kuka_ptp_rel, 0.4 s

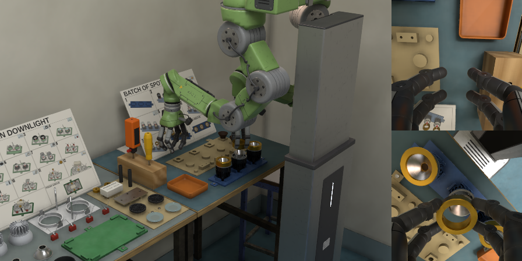R joints -55 -38 42 109 119 148 38, 221 -5 121, 1 -1 -100, -72 69 -1, 38, tips 19 -27 146, 18 28 146, -18 29 146, -18 -28 146. L joints -2 -40 69 75 48 -131 -40, 390 186 115, 0 0 -100, 0 100 0, 28, tips 18 22 147, 18 -22 146, -18 -22 146, -18 22 147. Torso joints 799. Base. Camera -933 1563 995, 61 -69 -39, -75 -66 0

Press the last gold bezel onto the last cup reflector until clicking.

R: PTP_REL {A1 -1.36, A2 1.53, A3 -2.59, A4 0.00, A5 1.50, A6 -2.23, A7 3.29}
R: GRIP(23.1)
R: SET_index({index_x 1.0, index_y -0.2, index_z -0.4})
R: SET_middle({middle_x 1.0, middle_y -0.9, middle_z -0.3})
R: SET_ring({ring_x 1.0, ring_y -0.3, ring_z -0.6})
L: GRIP(28.0)
